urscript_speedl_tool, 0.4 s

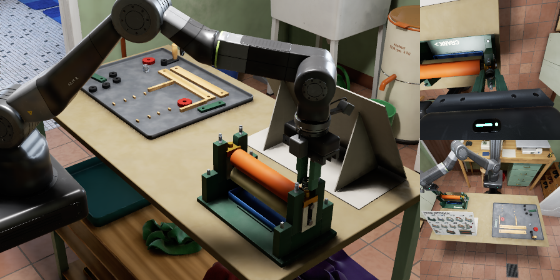R 193 715 1027, 0 100 0, 61 0 -79, 21. Base. Camera 890, -1 51 86, 100 1 0

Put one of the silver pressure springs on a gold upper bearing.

speedl(in_tool([0.001, -0.001, 0.034, 0.00, 0.00, 0.00]), a=5)
rq_move(253)
set_base([0.000, 0.000, 0.000])
